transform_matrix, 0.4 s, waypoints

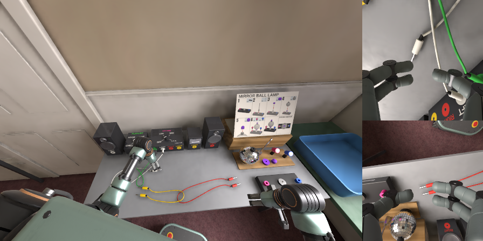R 355 -281 176, 17 4 -98, -25 97 0, 26, tips 0 -22 129, 12 21 130, -12 21 130. L 438 279 64, 5 -11 -99, 72 70 -4, 27, tips 0 22 130, 12 -21 131, -12 -21 131. Base. Camera 131 21 815, 69 19 -70, 26 -96 0
right matrix: -0.953 -0.252 0.168 0.355 -0.248 0.968 0.044 -0.281 -0.173 0.001 -0.985 0.176; gripper: 0.026; thumb: 0.000 -0.022 0.129; index: 0.012 0.021 0.130; middle: -0.012 0.021 0.130
left matrix: -0.697 0.715 0.052 0.438 0.708 0.698 -0.106 0.279 -0.112 -0.037 -0.993 0.064; gripper: 0.027; thumb: 0.000 0.022 0.130; index: 0.012 -0.021 0.131; middle: -0.012 -0.021 0.131
base: 0.000 0.000 0.000

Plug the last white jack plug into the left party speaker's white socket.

right matrix: -0.953 -0.252 0.168 0.355 -0.248 0.968 0.044 -0.281 -0.174 0.001 -0.985 0.176; index: 0.012 0.022 0.130; middle: -0.012 0.022 0.130
left matrix: -0.425 0.903 0.060 0.412 0.893 0.429 -0.135 0.286 -0.148 -0.004 -0.989 0.037; index: 0.012 -0.022 0.131
